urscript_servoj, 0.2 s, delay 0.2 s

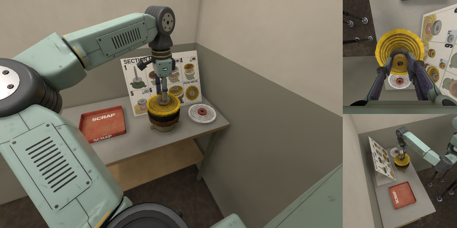R joints -29 120 77 95 58 99 -154, 650 -206 1015, 0 0 -100, 99 -14 0, 35. Torso joints 580. Camera 230 -37 1315, 66 -32 -68, -44 -90 0
servoj([-0.5101, 2.1020, 1.3412, 1.6551, 1.0171, 1.7264, -2.6821])
rq_move(180)
set_torso([0.580])

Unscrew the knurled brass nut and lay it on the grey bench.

servoj([-0.4995, 2.1128, 1.3163, 1.6156, 1.0080, 1.7665, -2.6704])
rq_move(196)
